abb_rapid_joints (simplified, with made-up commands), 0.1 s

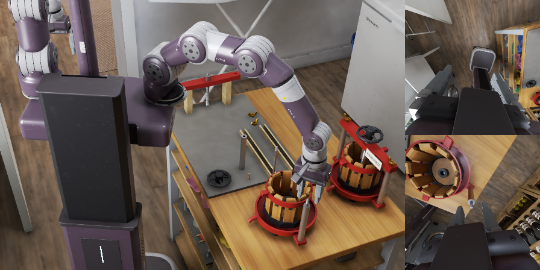R joints 115 48 27 65 1 37 -91, -143 -634 231, -1 -4 -100, -42 -91 4, 42. L joints 8 10 11 127 0 31 -8, 345 225 386, 0 0 -100, 0 -100 0, 94. Torso joints 907. Base. Camera -1302 -405 1408, 77 6 -64, 8 -100 1
T_ROB_R: MoveAbsJ [114.7,48.4,26.8,65.4,0.7,37.2,-90.6], v10, fine, tool0;
T_ROB_R: g_MoveTo 42.3;
T_ROB_L: MoveAbsJ [7.6,10.2,11.0,127.4,0.0,31.5,-7.6], v10, fine, tool0;
T_ROB_L: g_MoveTo 94.0;
Set_torso [906.7];
Set_base [0.0,0.0,0.0];

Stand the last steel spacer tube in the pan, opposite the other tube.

T_ROB_R: MoveAbsJ [112.7,41.6,29.8,72.1,1.0,34.7,-85.4], v300, fine, tool0;
T_ROB_L: MoveAbsJ [7.5,10.2,11.0,127.4,0.1,31.5,-7.6], v10, fine, tool0;
